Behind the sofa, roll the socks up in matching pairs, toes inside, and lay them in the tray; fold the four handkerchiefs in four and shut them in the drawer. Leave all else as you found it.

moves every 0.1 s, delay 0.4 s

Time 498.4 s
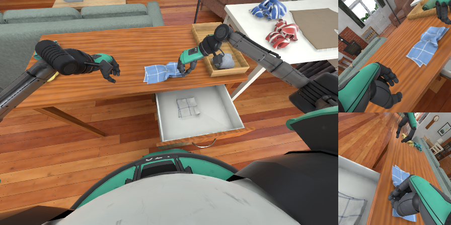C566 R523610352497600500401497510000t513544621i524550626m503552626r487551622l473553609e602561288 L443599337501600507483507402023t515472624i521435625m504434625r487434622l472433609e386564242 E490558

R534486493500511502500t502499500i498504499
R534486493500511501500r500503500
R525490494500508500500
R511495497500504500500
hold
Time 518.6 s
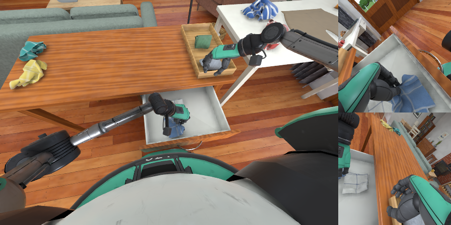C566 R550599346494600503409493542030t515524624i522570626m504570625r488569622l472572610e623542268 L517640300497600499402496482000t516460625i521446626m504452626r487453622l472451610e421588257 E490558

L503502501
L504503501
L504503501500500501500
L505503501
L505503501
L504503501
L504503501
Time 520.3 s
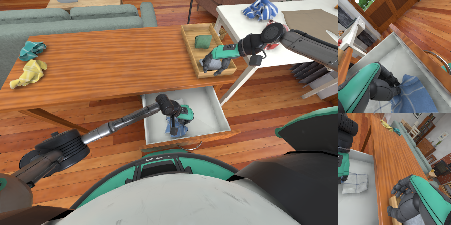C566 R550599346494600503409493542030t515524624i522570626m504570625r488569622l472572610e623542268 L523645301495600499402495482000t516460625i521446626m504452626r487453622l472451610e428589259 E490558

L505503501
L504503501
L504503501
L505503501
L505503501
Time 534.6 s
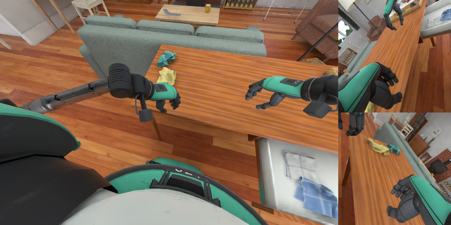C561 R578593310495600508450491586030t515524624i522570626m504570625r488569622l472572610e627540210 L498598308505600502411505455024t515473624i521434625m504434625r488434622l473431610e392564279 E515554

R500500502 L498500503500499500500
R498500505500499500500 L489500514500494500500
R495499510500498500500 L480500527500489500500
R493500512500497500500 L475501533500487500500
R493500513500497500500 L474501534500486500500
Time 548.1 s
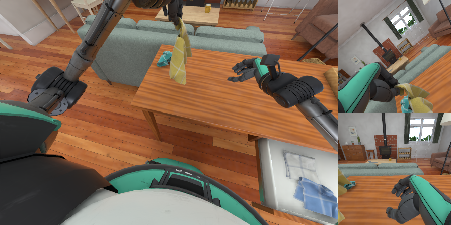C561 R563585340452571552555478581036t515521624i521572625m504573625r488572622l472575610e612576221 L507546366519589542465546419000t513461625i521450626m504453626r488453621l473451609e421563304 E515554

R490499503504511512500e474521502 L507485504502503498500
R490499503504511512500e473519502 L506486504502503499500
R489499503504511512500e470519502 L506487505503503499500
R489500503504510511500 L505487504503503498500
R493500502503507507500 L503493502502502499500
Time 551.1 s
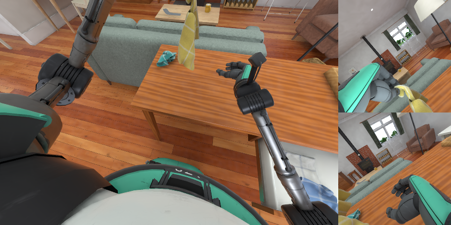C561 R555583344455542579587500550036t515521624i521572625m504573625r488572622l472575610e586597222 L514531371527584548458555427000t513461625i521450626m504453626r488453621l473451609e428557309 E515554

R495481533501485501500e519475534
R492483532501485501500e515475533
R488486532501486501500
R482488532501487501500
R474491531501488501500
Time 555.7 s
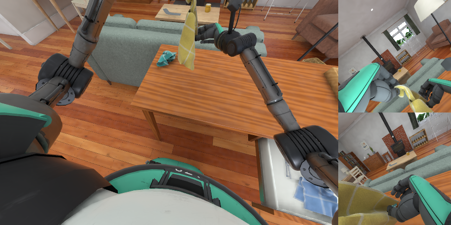C561 R527571384420538546550500587027t515526624i521568626m504568625r488569622l472571610e584577264 L514531371527584548458555427000t513461625i521450626m504453626r488453621l473451609e428557309 E515554

R497501499500500501500t500504500i500494499m500496500r500495500l500494500
R496501500i500495500
R496501500501500500500t500504500m500496500r500495500l500494500
Rt500504500i500497500m500496500r500495500l500494500
Ri500495500m500496500r500495500l500494500
Rt500503500i500495500m500496500r500495500l500494500
Rt500504500i500496500m500496500r500495500l500494500
R500499500t500504500i500495500m500496500r500495500l500494500
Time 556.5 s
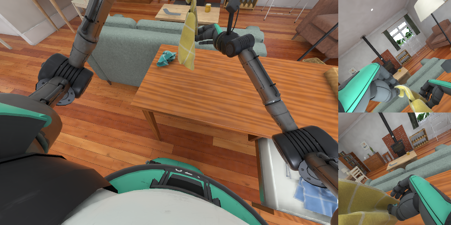C561 R526571384419537546550500587020t515529624i521563625m504565625r488564622l472566610e583578264 L514531371527584548458555427000t513461625i521450626m504453626r488453621l473451609e428557309 E515554

Rt500504500i500495500m500496500r500495500
Rt500504500i500495500m500495500r500495500
Rt500504500i500494499m500495500r500495500l500495499
Rt500504500i500495499m500495500r500495500
Rt500505500i500495499m500495500r500495500
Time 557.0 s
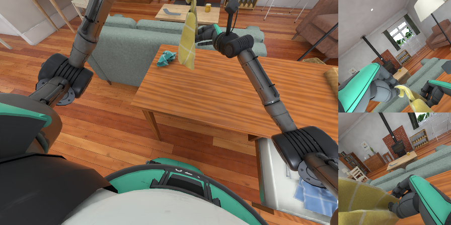C561 R525571384419537546550500587007t515535624i521556625m504558625r488556622l472556610e583578264 L514531371527584548458555427000t513461625i521450626m504453626r488453621l473451609e428557309 E515554

Rt500506500m500495500
Rt500507500m500495500
Ri500497499m500499500
Rt501512496i499493497m500497498
Rt502519493i499488496m501495497
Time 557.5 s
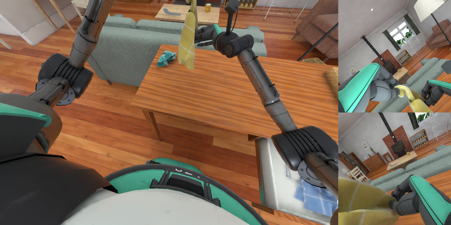C561 R525571384419537546550500587000t515538625i521551626m504551625r488548622l472549609e583578264 L514531371527584548458555427000t513461625i521450626m504453626r488453621l473451609e428557309 E515554

Rt502526490i498486494m501492496
hold
hold
Rt503524491
hold
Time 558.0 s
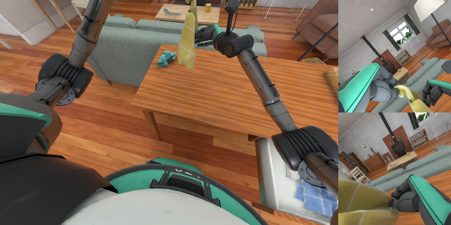C561 R525571384419537546550500587000t515539626i522550625m504549626r488547622l472549609e583578264 L514531371527584548458555427000t513461625i521450626m504453626r488453621l473451609e428557309 E515554

hold
hold
hold
hold
hold
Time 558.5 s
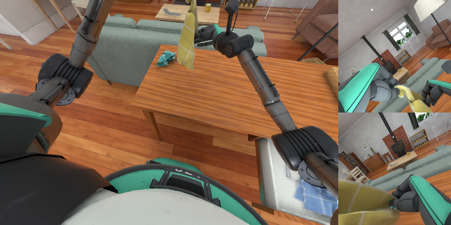C561 R525571384419537546550500587000t514541626i520552626m504549626r488547622l472549609e583578264 L514531371527584548458555427000t513461625i521450626m504453626r488453621l473451609e428557309 E515554

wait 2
R506499494500499495500e512495497 L498501497499501500500
R512498487501497490500 L495502493498501501500
R515497484501496487500 L494503491
R515498484501497487500 L494503491499501501500
R514498484501497487500 L494504492
R514498484501497487500 L494504493498501501500
R514496485501496487500 L495505493498502501500
R514496484502496488500 L496506493
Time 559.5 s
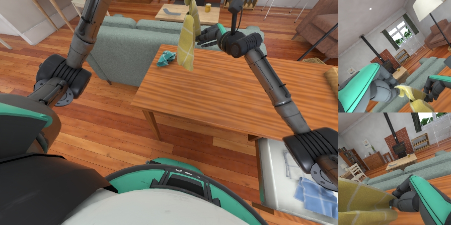C561 R529571380423546544546493588000t514541626i520552626m504549626r488546622l472549609e589576262 L513532368527585546457553427000t513461625i521450626m504453626r488453621l473451609e427558309 E515554

R513495484502497488500 L496506492499501501500
R512495483501497487500 L496506492499501501500
R512494484501497487500 L496507493498501501500
R512494484501497487500 L496508494498501501500
R512493483501496487500 L497508494e491501496
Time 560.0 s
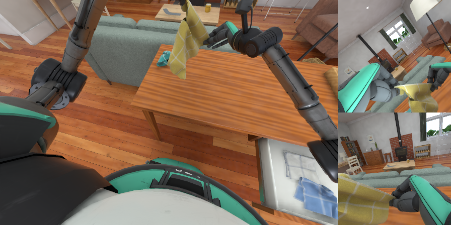C561 R538570371433562542538480590000t514541626i520552626m504549626r488546622l472549609e599572257 L510534365527586543455551427000t513461625i521450626m504453626r488453621l473451609e423559307 E515554

R512493483501496487500 L498509493499501501500
R511492483501497488500 L498509493498502501500
R510492483501497488500 L498509493
R509492483501497487500 L499510493499501500500
R509491483501497487500 L499511493499501501500
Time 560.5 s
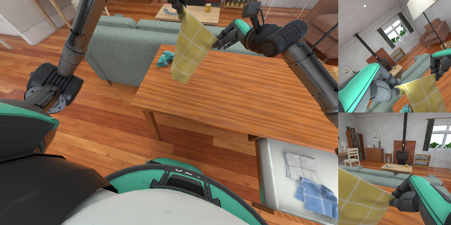C561 R544568364446574541529471591000t514541626i520552626m504549626r488546622l472549609e607567252 L508538361526587541453549426000t513461625i521450626m504453626r488453621l473451609e419561305 E515554

R509491483501497487500 L499511494498501501500
R508491483501497488500e511485491 L499511494498501501500
R507491483501497488500 L500511493499501501500
R507490483501497487500 L501511493499501501500
R506490483501496487500 L502513493499501501500
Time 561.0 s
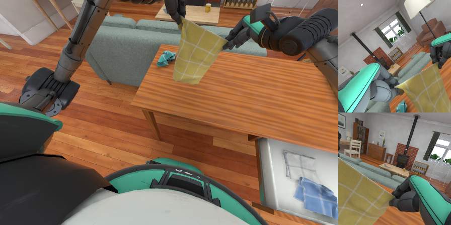C561 R551564354464584540515463592000t514542625i520552626m504549626r488546622l472549609e614561247 L508544357526589538451546426000t513461625i521450626m504453626r488453621l473451609e416563302 E515554

R505490484501496487500 L503512494499502501500
R505490484501497487500 L503513494
R504491484501497488500 L503512494498501500500
R503494490500498493500 L502508495t504479492
hold
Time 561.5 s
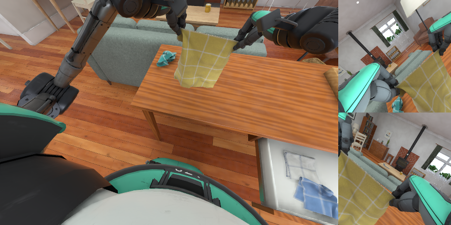C561 R555559345482589541500458591000t514542625i520552626m504549626r488546622l472549609e619554242 L508551354525590536448544426000t513461625i521450626m504453626r488453621l473451609e415565300 E515554

L500500500
R500500500500500500500
hold
hold
hold
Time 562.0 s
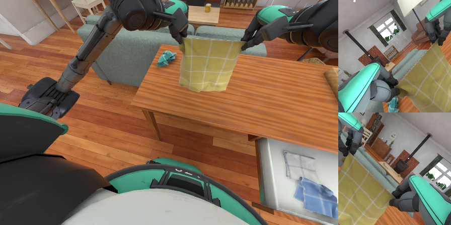C561 R558555339495591542490458590000t514542625i520552626m504550626r488546622l472549609e621551240 L510555351525591534447542426000t513461625i521450626m504453626r488453621l473451609e414567298 E515554

hold
hold
hold
hold
hold
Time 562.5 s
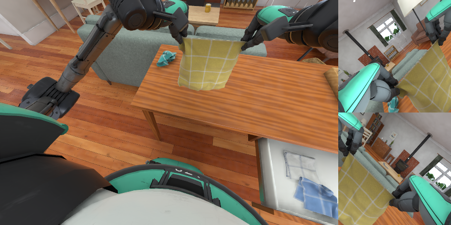C561 R558556339495591542490458590000t514542625i520552626m504550626r488546622l472549609e621551240 L510555351525591534447542426000t513461625i521450626m504453626r488453621l473451609e414567298 E515554

hold
hold
hold
hold
hold
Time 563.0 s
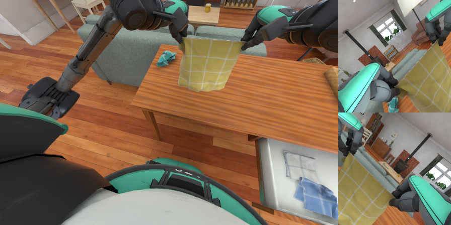C561 R558556339495591542490458590000t514542625i520552626m504550626r488546622l472549609e621551240 L510555351525591534447542426000t513461625i521450626m504453626r488453621l473451609e414567298 E515554

hold
R498503494496500499500 L499504494497500503500
R496507488492500499500 L497508488494500506500
R495509485490500499500 L497509485492500506500
R495509486490500499500 L497509486492500506500
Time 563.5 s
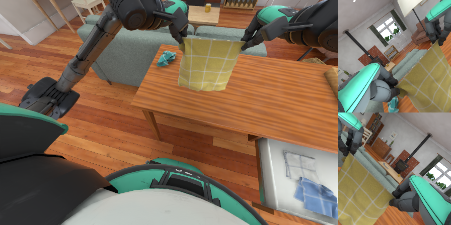C561 R558556339495591542490458590000t514542625i520552626m504550626r488546622l472549609e621551240 L510555351525591534447542426000t513461625i521450626m504453626r488453621l473451609e414567298 E515554

R495509486490500499500 L497509486492500506500
R494509486490500499500 L497509486492500506500
R494509486490500499500 L498509485492500506500
R495509487491500499500 L498509486493500506500
R497505491494500499500 L498505491495500504500m501506496
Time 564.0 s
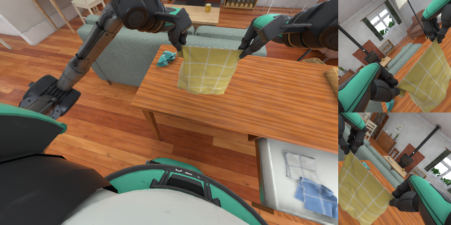C561 R556559333497595530489470595000t514542625i520552626m504550626r488546622l472549609e620550241 L508559345518595524444530422000t513461625i521450626m504453626r488453621l473451609e415566300 E515554

hold
hold
hold
hold
hold
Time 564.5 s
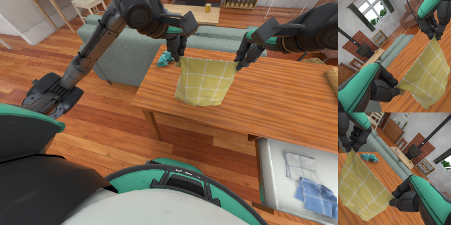C561 R553564326498599515489485598000t514542625i520552626m504550626r488546622l472549609e619550243 L507564338508599512442514420000t513461625i521450626m504453626r488453621l473451609e417565301 E515554

hold
R500501501 L501501501
R501503506 L502503507
R503505512 L504505512
R504507516 L505506515
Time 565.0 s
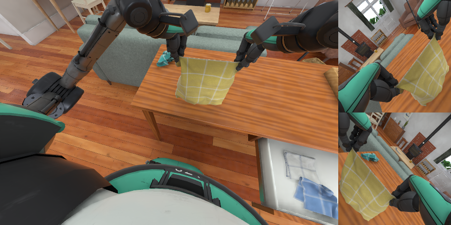C561 R553564326499599514489486598000t514542625i520552626m504550626r488546622l472549609e619550244 L507564338508599511442514419000t513460625i521449626m504452626r488453621l473451609e418565301 E515554

R505507517 L505507516
R505507516500501500500 L504507515
R504507515 L504507515
R504507514e498500505 L504507515
R504507515 L504508515
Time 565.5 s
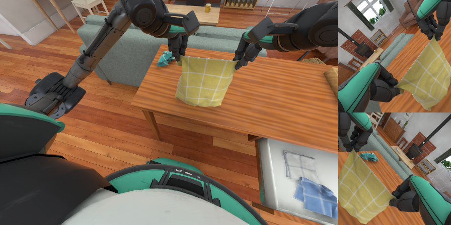C561 R554566330499599514489486598000t514542625i520552626m504550626r488546622l472549609e618551245 L508566342508599511442514419000t513460625i521449626m504452626r488453621l473451609e419566302 E515554

R504508515 L504508515
R504508515 L504508515
R504508514 L504508514
R504508513 L504507513
R503505508 L502505508
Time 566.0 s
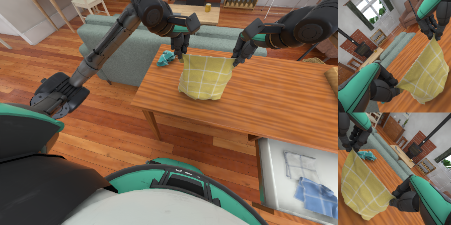C561 R557570338499599514490486599000t514542625i520552626m504550626r488546622l472549609e617552248 L510570351508599511442513420000t513460625i521449626m504452626r488453621l473451609e421567302 E515554

hold
hold
hold
L500499500
R500500500
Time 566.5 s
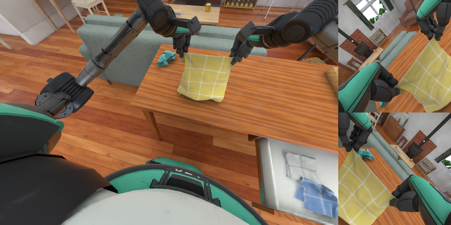C562 R558574345499599513490487599000t514542625i520552626m504550626r488546622l472549609e615553251 L512574357508599511442514420000t513460625i521449626m504452626r488453621l473451609e424567303 E515554

hold
hold
hold
R502500507 L502500506
R504500514 L503500514501500499500
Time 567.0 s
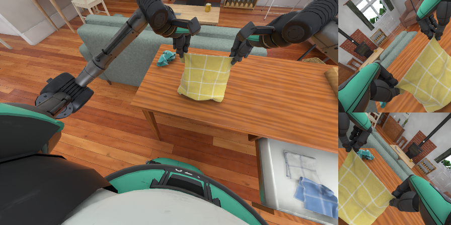C561 R558574345499599514490486598000t514542625i520552626m504550626r488546622l472549609e615553251 L512574357508599511442514420000t513460625i521449626m504452626r488453621l473451609e424567303 E515554

R504500517501499500500 L504500517
R505500517 L505500517
R505499516502500500500 L505499516501500499500
R505499516 L504499516
R504499516 L504499516501500499500
